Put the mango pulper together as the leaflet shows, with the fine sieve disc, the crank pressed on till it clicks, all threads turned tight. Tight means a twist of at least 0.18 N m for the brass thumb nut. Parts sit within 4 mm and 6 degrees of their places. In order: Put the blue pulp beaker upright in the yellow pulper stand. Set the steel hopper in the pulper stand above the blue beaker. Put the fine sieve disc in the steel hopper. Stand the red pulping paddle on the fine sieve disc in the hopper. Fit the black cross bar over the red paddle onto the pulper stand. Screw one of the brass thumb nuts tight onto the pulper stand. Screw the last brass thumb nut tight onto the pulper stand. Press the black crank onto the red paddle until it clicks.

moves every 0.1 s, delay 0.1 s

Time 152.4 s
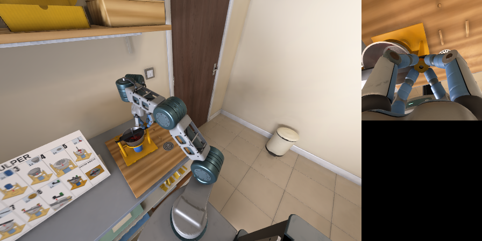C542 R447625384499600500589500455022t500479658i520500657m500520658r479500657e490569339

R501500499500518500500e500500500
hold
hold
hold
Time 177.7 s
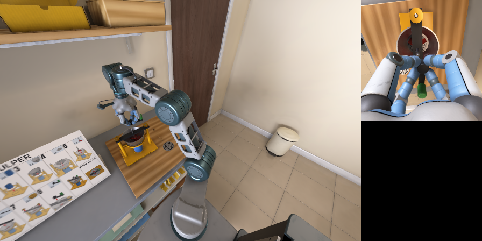C542 R431610373494600503513498599018t500484657i519500657m500522657r482500657e495560334

Rt500507497i491501496m500488495r511501495
Ri491501496r511501495
Ri491501495r511501495
R500501500t500507497i490501495r511501495
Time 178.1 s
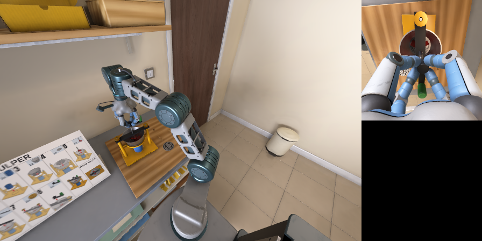C542 R431611371494600502511499599019t500484657i519500657m500522657r482500657e494561334

R500504500i490501495r511501495
R500505501i491501496r511501495
R500505501
R500505500500499500500i491501496r511501495
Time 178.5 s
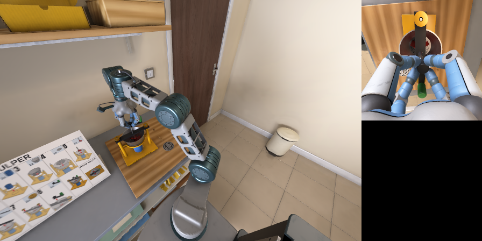C542 R431612372494600502511499599019t500484658i519500657m500522657r482500657e494563334

R500506500i491501496r511501495
R500505500i491501496r511501495
R500505500i491501496r511501495
R500505500i491501496r511501495
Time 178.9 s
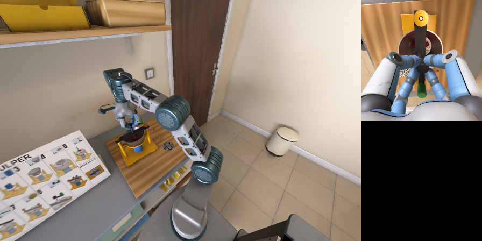C542 R431614372494600502511499599019t500484658i519500657m500522657r482500657e494565334

R501505500i491501496r511502495
R500505500i491502496r511502495
R500500500i489502495m499486494r512502494
Rt500508497i488502495m499485493r513502494
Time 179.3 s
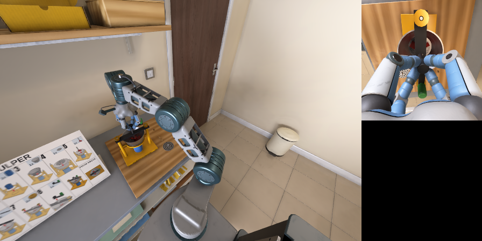C542 R431616372493600502511499599019t500484657i519500657m500522657r482500657e493566334

Ri488502495r513502494
Rt500508496i488502494r513502493
Ri488502494r513502493
Ri488502494r513502493
